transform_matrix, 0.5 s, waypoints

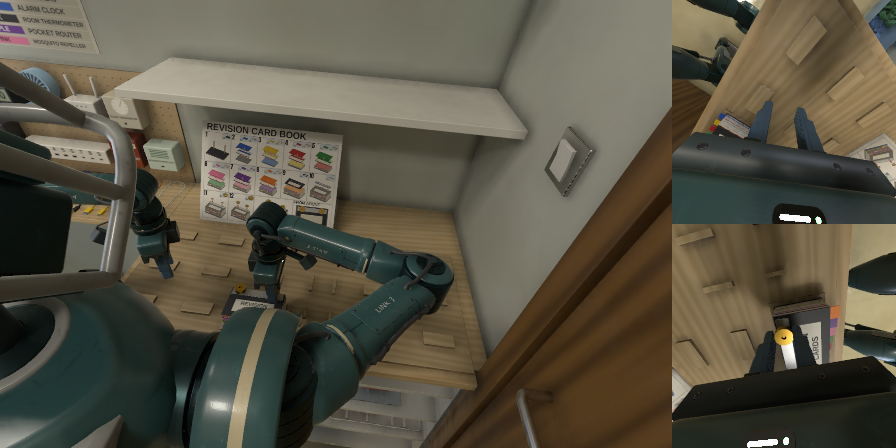R 367 -141 80, 0 0 -100, -100 0 0, 24. L 372 99 121, 0 0 -100, 90 43 0, 32. Base. Camera -96 -286 700, 76 3 -65, 9 -99 6
right matrix: 0.004 -1.000 -0.002 0.367 -1.000 -0.004 0.001 -0.141 -0.001 0.002 -1.000 0.080; gripper: 0.024
left matrix: -0.430 0.903 0.000 0.372 0.903 0.430 -0.004 0.099 -0.004 -0.002 -1.000 0.121; gripper: 0.032
base: 0.000 0.000 0.000

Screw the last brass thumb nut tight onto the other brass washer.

right matrix: -0.004 -1.000 -0.001 0.366 -1.000 0.004 0.002 -0.141 -0.002 0.001 -1.000 0.080; gripper: 0.039
